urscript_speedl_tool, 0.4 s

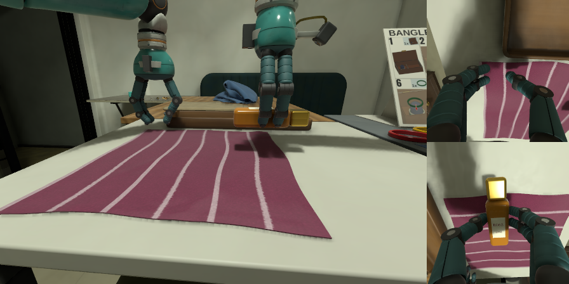R 91 53 317, 1 100 -1, -10 -1 -100, 32, tips 0 -24 145, 12 24 146, -12 24 146. L -134 84 453, -2 100 0, 99 2 -10, 27, tips 0 22 145, 12 -21 146, -12 -21 146. Base. Head -6 18. Camera 120, 0 31 95, 100 0 0

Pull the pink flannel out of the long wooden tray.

speedl(in_tool([-0.224, -0.005, 0.023, 0.00, -0.01, 0.03]), a=5) # right
rq_move(222) # right
set_thumb([0.000, 0.005, -0.001]) # right
set_index([0.000, 0.000, 0.000]) # right
set_middle([0.000, 0.000, 0.000]) # right
speedl(in_tool([0.001, 0.001, 0.028, 0.00, 0.00, 0.00]), a=5) # left
rq_move(199) # left
set_thumb([0.000, 0.000, 0.000]) # left
set_index([0.000, 0.000, 0.000]) # left
set_middle([0.000, 0.000, 0.000]) # left
set_base([0.000, 0.000, 0.000])
set_head([0.00, 0.00])
